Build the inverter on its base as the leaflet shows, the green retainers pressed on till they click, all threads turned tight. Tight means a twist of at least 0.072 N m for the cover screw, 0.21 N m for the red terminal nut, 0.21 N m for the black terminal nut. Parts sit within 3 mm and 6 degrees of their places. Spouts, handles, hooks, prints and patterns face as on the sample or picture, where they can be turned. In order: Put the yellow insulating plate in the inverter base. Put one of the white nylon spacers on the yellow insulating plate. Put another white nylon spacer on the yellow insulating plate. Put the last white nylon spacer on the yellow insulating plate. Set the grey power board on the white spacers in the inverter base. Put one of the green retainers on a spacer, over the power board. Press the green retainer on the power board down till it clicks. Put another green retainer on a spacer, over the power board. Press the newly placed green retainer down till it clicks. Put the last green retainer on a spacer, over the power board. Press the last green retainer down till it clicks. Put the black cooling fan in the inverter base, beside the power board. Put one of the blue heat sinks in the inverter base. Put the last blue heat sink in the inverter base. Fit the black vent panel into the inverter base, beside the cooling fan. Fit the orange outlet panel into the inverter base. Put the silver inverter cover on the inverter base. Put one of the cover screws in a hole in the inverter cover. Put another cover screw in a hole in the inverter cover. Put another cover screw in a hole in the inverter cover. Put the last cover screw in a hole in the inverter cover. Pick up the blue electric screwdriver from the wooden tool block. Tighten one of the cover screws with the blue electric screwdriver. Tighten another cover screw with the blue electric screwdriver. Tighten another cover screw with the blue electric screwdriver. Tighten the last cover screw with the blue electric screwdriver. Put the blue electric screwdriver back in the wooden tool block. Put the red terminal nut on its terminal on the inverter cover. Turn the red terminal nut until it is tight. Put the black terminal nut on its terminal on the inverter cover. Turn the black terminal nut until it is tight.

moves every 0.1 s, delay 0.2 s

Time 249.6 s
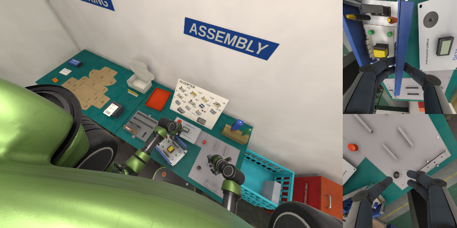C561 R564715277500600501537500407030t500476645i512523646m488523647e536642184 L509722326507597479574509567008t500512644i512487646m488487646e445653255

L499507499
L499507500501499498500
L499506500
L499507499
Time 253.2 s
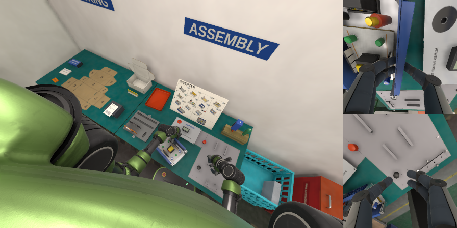C561 R564715277500600501537500407030t500476645i512523646m488523647e536642184 L509740327510597480574506567011t500514645i512485646m488485646e447654258

Lt500507500i500493500m500495500
Li500492500
Li500492501
Lt500501501i500492502
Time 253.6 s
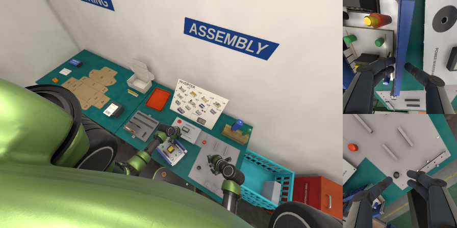C561 R564715277500600501537500407030t500476645i512523646m488523647e536642184 L509740326510597480574506567021t500520645i512483645m488481646e447654258

L499497499i500491503
L498488499i500491503
L497479499i500491503
L492472502
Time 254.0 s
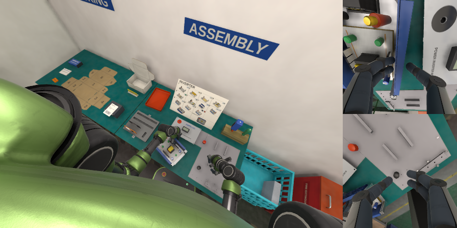C561 R564715277500600501537500407030t500476645i512523646m488523647e536642183 L509739327510597480574506567025t500522645i512481645m488480646e447654258

L484472506501499501500t500499500i500501500
L469478513501497502500t500494498i500508498m500504499
L455485518502496503500t500498500i500508499m500502500
L444491523502495503500t500494498i500507498m500504499
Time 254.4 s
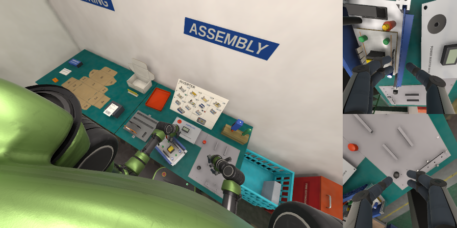C561 R564715277500600501537500407030t500476645i512523646m488523647e536642184 L506731328510598481573506568027t500521646i512474648m488480646e445653255

L439494525502495504500t500501501i500501500m500499501
L436497526503494504500t500497499i500503499m500502500
L436499526503494504500t500502501i500500501m500500501
L436499526503494505500
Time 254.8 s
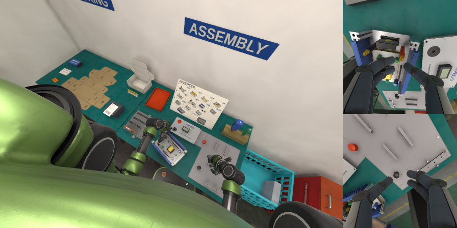C561 R564715277500600501537500407030t500476645i512523646m488523647e536642184 L488728335508598483569507572019t500517645i512481646m488482646e447653251

L436499526503494505500
L435499526503494505500
L435500526503494505500t500501500
L435500526502494505500
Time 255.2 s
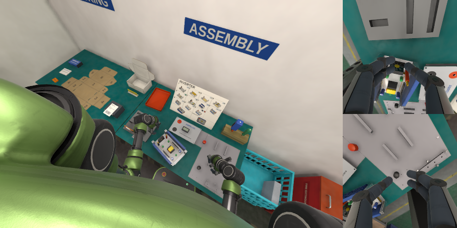C561 R564715277500600501537500407030t500476645i512523646m488523647e536642184 L466728344505599487563507577020t500518645i512481647m488482647e452653253

L436499527502494505500
L436499526503494504500
L438499525503495504500
L443499522502495504500
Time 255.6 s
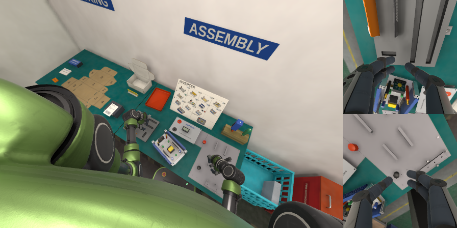C561 R564715277500600501537500407030t500476645i512523646m488523647e536642184 L445728353501599490557508581020t500519645i512481647m488482647e454654261

L451499519502496504500
L463499515502496503500
L474499510
L486499506
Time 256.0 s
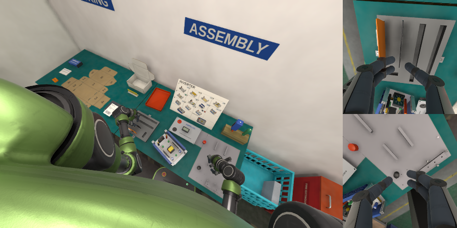C561 R564715277500600501537500407030t500476645i512523646m488523647e536642183 L427728361498600493553507585020t500519645i512481647m488482647e451654270

hold
L499499500500500501500
hold
hold
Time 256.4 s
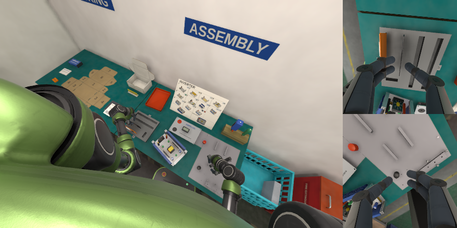C561 R564715277500600500537500407030t500476645i512523646m488523647e536642183 L422728363497600493551507586020t500519645i512481647m488482647e449654274

L500508499501500500500
L500516500502500499500t500496500i500504500m500503500
L501521500t500497499i500504499m500503499
L501522500t500498500m500503500
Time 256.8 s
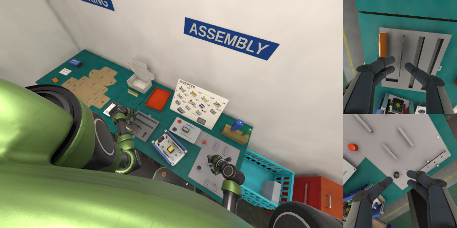C561 R564715277500600500537500407030t500476645i512523646m488523647e536642183 L421729363497600494551507586020t500519645i512482647m488482647e449654274

L501519499501501500500t500497499i500504499m500503499
L500515499t500493498i500506498m500506498
L500508499t500499500i500501500m500501500
Lt500502501i500498501m500499501
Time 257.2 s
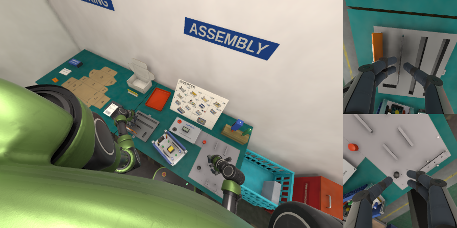C561 R564715277500600500537500407030t500476645i512523646m488523647e536642183 L422736363497600495552506586012t500515645i512486646m488486646e448654276

hold
Lt500498501i500503501m500503501
Li500505500m500505500
Lt500496500m500505500
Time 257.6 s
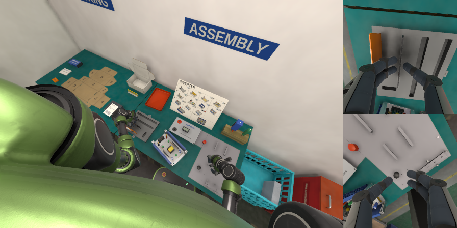C561 R564715277500600500537500407030t500476645i512523646m488523647e536642183 L422737363497600495552505585012t500515645i512486647m488486647e448654276

Lt500495500i500506500m500506500
Lt500495500i500505500m500505500
Lt500495500i500505500
Lt500496498i500503498m500504498
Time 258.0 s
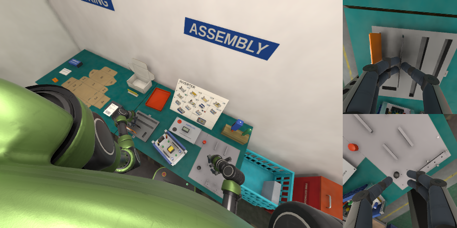C561 R564715277500600500537500407030t500476645i512523646m488523647e536642183 L422737363497600495552505585002t500510646i512492647m488492647e448654276

Lt500492495i500506496m500507496
Lt500488493i500510495m500510495
hold
hold
L500490499
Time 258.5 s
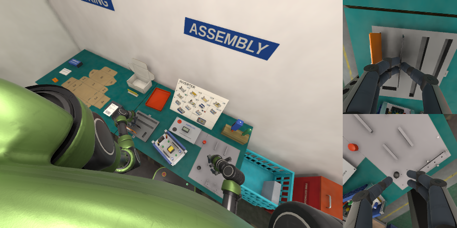C561 R564715277500600500537500407030t500476645i512523646m488523647e536642183 L422737363497600495552505585000t500509645i512493646m488493647e448654276

L500480499t500489495m500510496
L501470499
L503465498500502500500
L511469494500510500500
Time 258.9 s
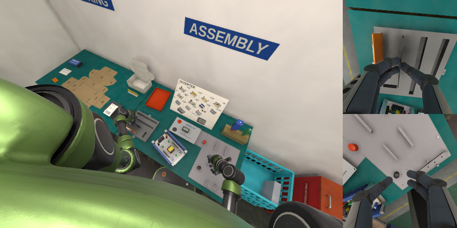C561 R564715277500600500537500407030t500476645i512523646m488523647e536642183 L422734363497600496552505585000t500509645i512493646m488494647e448654275

L521475488500520500500
L532481483499530500500
L538483479499536500500
L541483478499540500500
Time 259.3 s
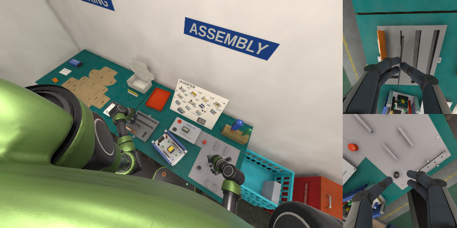C561 R564715277500600500537500407030t500476645i512523646m488523647e536642183 L426724361497600496563505578000t500509645i512493646m488494647e450654272

L542485477500541500500
L542489478500541500500
L543494477499541500500
L543497477499541500500
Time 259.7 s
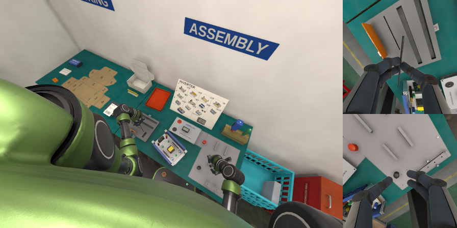C561 R564715277500600500537500407030t500476645i512523646m488523647e536642183 L439719354494600498590506542000t500509645i512493646m488494647e452654267

L543499477499541500500
L542499477499541500500
L542500477499541500500
L541500477499540500500
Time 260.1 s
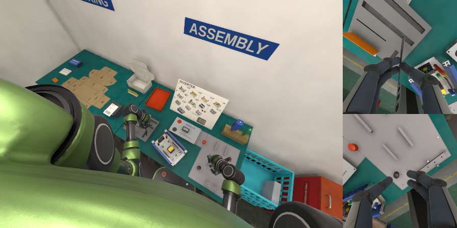C561 R564715277500600500537500407030t500476645i512523646m488523647e536642183 L453718347493600500600507496000t500509645i512493646m488494647e453654262

L541500478499540500500
L537500480499536500500
L533501482499532500500
L525501486499525500500
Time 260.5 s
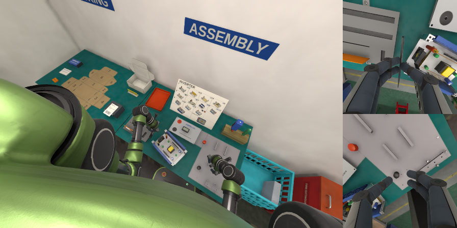C561 R564715277500600500537500407030t500476645i512523646m488523647e536642184 L467718339492600503587508451000t500509645i512493646m488494647e452654260

L518501490499518499500
L511500494499510499500
L505500497
hold
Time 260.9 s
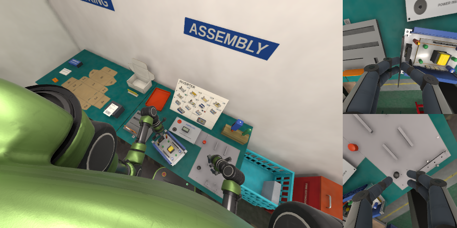C561 R564715277500600501537500407030t500476645i512523646m488523647e536642184 L475718335493600504570508429000t500509645i512493646m488494647e451654260

hold
L500500499500500500500
hold
L500501499501501500500
L500503499502501501500
L500505499
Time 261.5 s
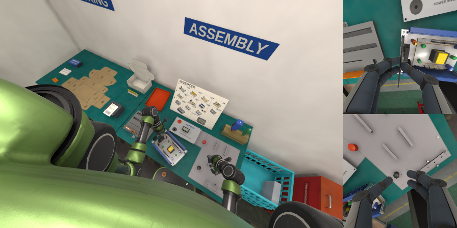C561 R564715277500600501537500407030t500476645i512523646m488523647e536642183 L476719334494600504568507427000t500509645i512493646m488494647e451654261

L500507500502501501500
L500507500502501501500
L500507499
L500507499
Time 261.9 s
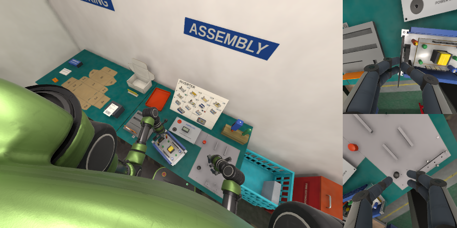C561 R564715277500600501537500407030t500476645i512523646m488523647e536642184 L476721334493600506567509427000t500509645i512493646m488494647e451654260

L500507499
L500507499m500511495
L500507500
L500507500
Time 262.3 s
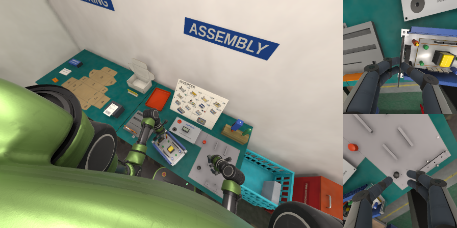C561 R564715277500600501537500407030t500476645i512523646m488523647e536642184 L476723334492599507567510426000t500509645i512493646m488494647e451654260

L500507500
L500507499
L500507499
L500507499
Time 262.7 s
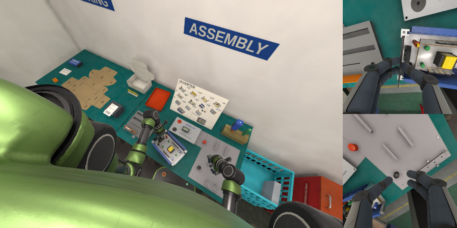C561 R564715277500600501537500407030t500476645i512523646m488523647e536642183 L476726334492599507567510426000t500509645i512493646m488494647e451654260

L500507500
L500507500
L500507499
L500507499
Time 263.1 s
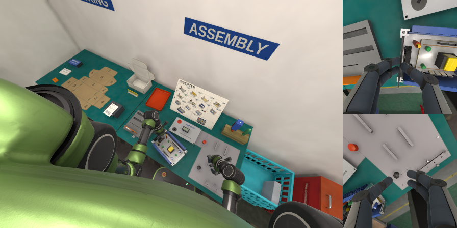C561 R564715277500600501537500407030t500476645i512523646m488523647e536642184 L476728334492599507567510426000t500509645i512493646m488494647e451654261

L500507499
L500507500
L500507499
L500507499
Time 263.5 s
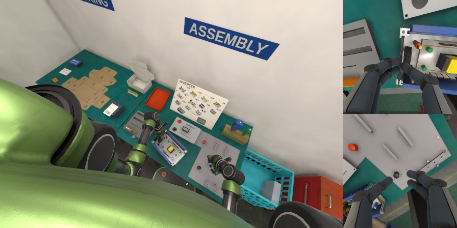C561 R564715277500600501537500407030t500476645i512523646m488523647e536642183 L476731334492599507567510426000t500509645i512493646m488494647e451654261

L500507499
L500507499
L500507499
L500507499t500490496
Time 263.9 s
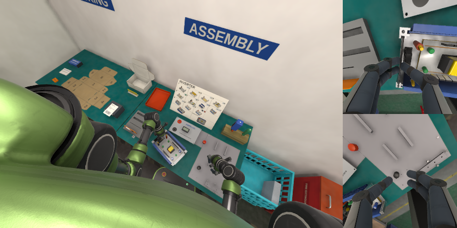C561 R564715277500600501537500407030t500476645i512523646m488523647e536642183 L476733334492599507567510426000t500509645i512493646m488494647e451654262

L500505499
hold
hold
Lt500491496i500509496m500510495
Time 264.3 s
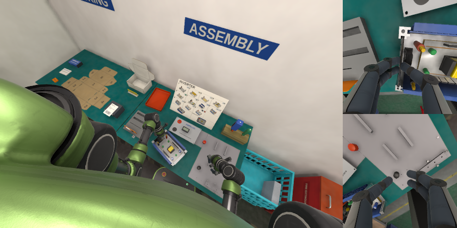C561 R564715277500600501537500407030t500476645i512523646m488523647e536642184 L476735334492599507567510426000t500508645i512493646m488494647e451654262

Lt500496498i500504498m500505498
Lt500501500i500499500m500499500
Lt500502500i500498500m500498500
Lt500503500i500497500m500497500
Lt500505501i500497500m500497500
Lt500507501i500495500m500494500
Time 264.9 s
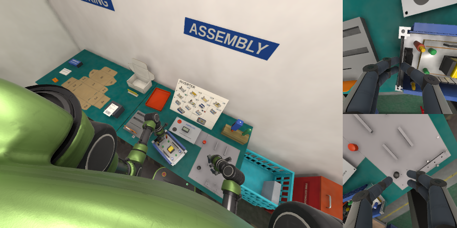C561 R564715277500600501537500407030t500476645i512523646m488523647e536642184 L476735334492599507567510426001t500509644i512491647m488491647e451654262

Lt500509502m500495500
Lt500510502
Lt500510503m500499500
Lt500509503
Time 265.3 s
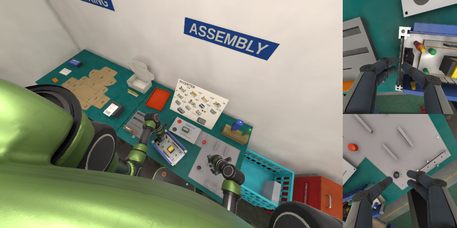C561 R564715277500600501537500407030t500476645i512523646m488523647e536642184 L476735334492599507567510426009t500512644i512486647m488486647e451654262

L500496499t500509503
L500488499t500512503i500498500m500498500
L494484500500504500500t500516502i500494500m500494500
L485483503500509500500t500510501m500495500
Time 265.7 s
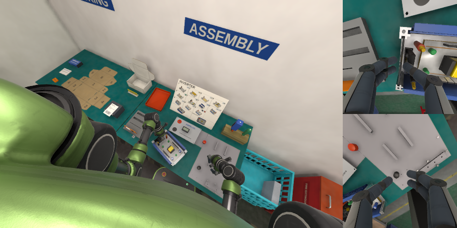C561 R564715277500600501537500407030t500476645i512523646m488523647e536642184 L476734335493599507567510426014t500516645i512486647m488486647e452654262

L470488507500517500500t500499499i500496500
L457494512500524500500t500494499
L448500518502529501500t500494499
L445502526505530502500
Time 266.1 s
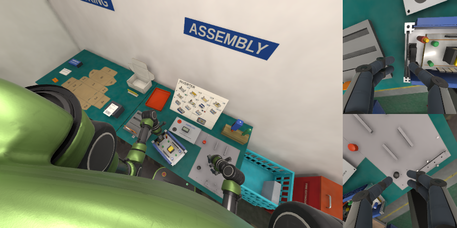C561 R564715277500600501537500407030t500476645i512523646m488523647e536642184 L470729336494599508557510419029t500526646i512480647m488481647e451654262

L443503528506532502500t500498500
L440502526505534503500
L438501518501536503500t500499500
L438500511497537503500
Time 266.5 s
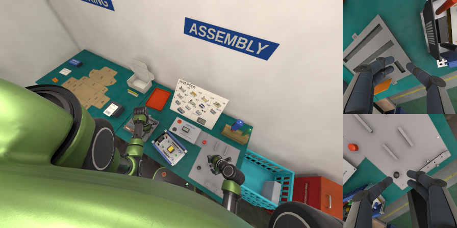C561 R564715277500600501537500407030t500476645i512523646m488523647e536642183 L452730344497599515526515405025t500522646i512480647m488480647e452654267

L439499505494536503500
L441498502492535502500
L445498503493532501500
L450499505496529501500
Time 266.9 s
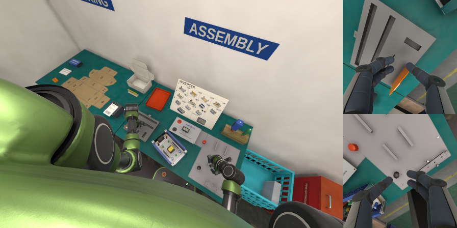C561 R564715277500600501537500407030t500476645i512523646m488523647e536642183 L432730348501599513485513402024t500521646i512480647m488480647e451654275

L460499507498524501500
L469499507499518501500
L481499504500512501500
L490499502
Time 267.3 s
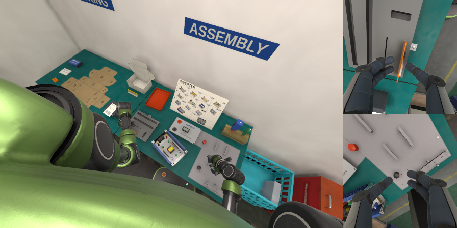C561 R564715277500600500537500407030t500476645i512523646m488523647e536642183 L417730350504600507455508411024t500521646i512480647m488480647e448653281

hold
hold
hold
L500508500500499501500
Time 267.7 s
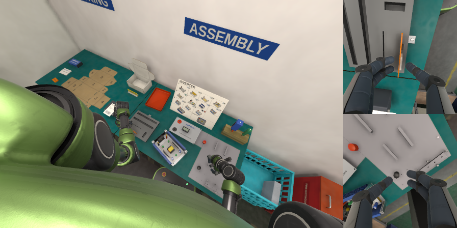C561 R564715277500600500537500407030t500476645i512523646m488523647e536642183 L413730351505600507448508415024t500521646i512480647m488480647e447653283

L500516500t500499500i500501500m500501500
L500522500500499500500t500495499i500504499m500504499
L500522499t500497500i500503500m500503500
L500519499t500494498i500504499m500505499
L500514499t500500501i500501500m500501500
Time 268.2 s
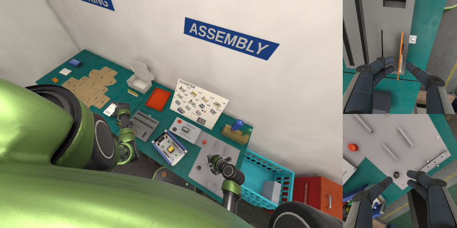C561 R564715277500600501537500407030t500476645i512523646m488523647e536642183 L413734351504600506449508415022t500520646i512481647m488481647e446652284

L500508499t500501500m500499500
hold
Lt500501500
Lt500496500i500503500m500504500
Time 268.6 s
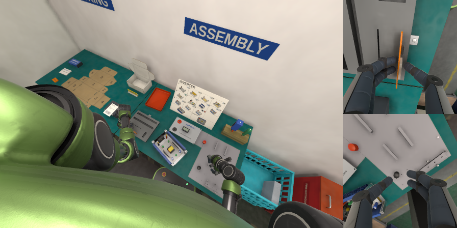C561 R564715277500600500537500407030t500476645i512523646m488523647e536642183 L413740351504600507449508414016t500517645i512484646m488484646e446652286

Li500504500m500505500
Lt500495500i500504500m500505500
Lt500495500i500504500m500505500
Lt500495500i500504500m500505500
